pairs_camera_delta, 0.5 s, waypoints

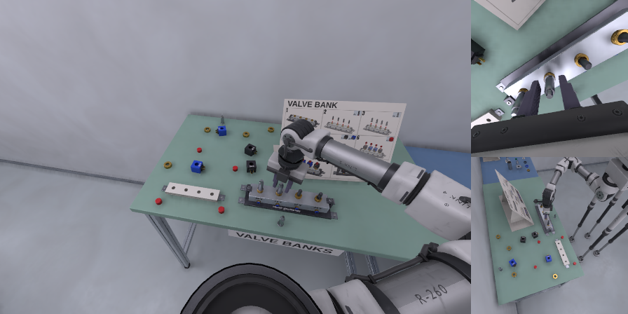R 155 98 642, -1 69 72, 86 37 -35, 32. Base. Camera 613, 0 -69 -72

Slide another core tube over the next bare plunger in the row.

position x=-2 y=-7 z=-50 grip=+8
